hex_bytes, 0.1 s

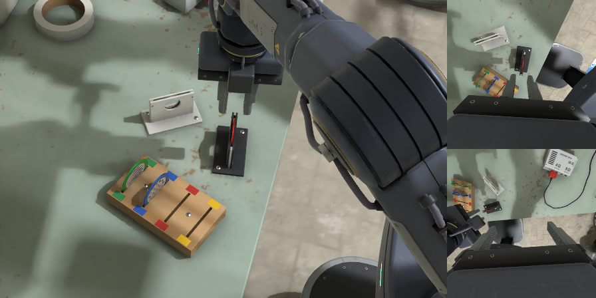R 109 601 752, 0 100 0, 26 0 96, 110. L 68 748 586, 0 100 -1, 100 0 -3, 24. Camera 884, 6 83 56, 100 -7 0

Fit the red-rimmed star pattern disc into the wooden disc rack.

80080080080080080000081C80087F7FE803818C7E
